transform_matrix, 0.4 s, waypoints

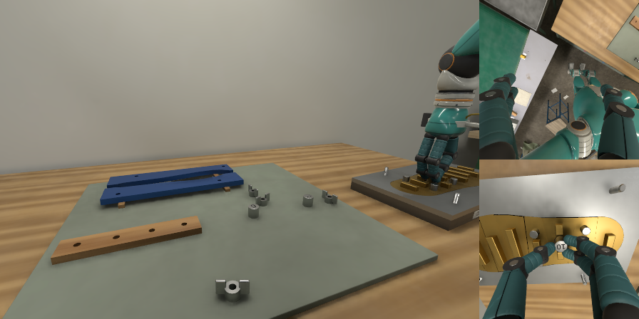R 200 -725 893, 0 -1 -100, 37 93 -1, 10, tips 0 -14 145, 12 15 146, -12 12 146. L 327 330 1317, 0 0 -100, 0 -100 0, 126, tips 0 75 145, 12 -74 147, -12 -74 147. Base. Head -46 16. Camera 173 -67 1068, 67 -69 -28, -72 -70 0
right matrix: -0.931 0.365 0.001 0.200 0.365 0.931 -0.011 -0.725 -0.005 -0.009 -1.000 0.893; gripper: 0.010; thumb: 0.000 -0.014 0.145; index: 0.012 0.015 0.146; middle: -0.012 0.012 0.146
left matrix: 1.000 0.001 0.003 0.327 0.001 -1.000 -0.003 0.330 0.003 0.003 -1.000 1.317; gripper: 0.126; thumb: 0.000 0.075 0.145; index: 0.012 -0.074 0.147; middle: -0.012 -0.074 0.147
base: 0.000 0.000 0.000
head: -0.799 0.280

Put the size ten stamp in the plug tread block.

right matrix: -0.931 0.366 0.000 0.200 0.366 0.931 -0.010 -0.725 -0.004 -0.010 -1.000 0.900; gripper: 0.000; thumb: 0.000 -0.010 0.143; index: 0.012 0.010 0.144; middle: -0.012 0.010 0.145
